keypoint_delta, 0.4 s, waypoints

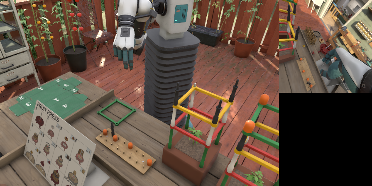R -39 391 727, 0 100 -1, -7 0 -100, 28, tips 15 25 125, 24 68 125, 7 68 125, -10 40 66, -21 39 60. Base. Camera 869, 0 59 81, 100 0 0

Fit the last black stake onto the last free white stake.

R499499502501500504500500495t500499500i500500500m500501500r500500500l500500500 B471482500
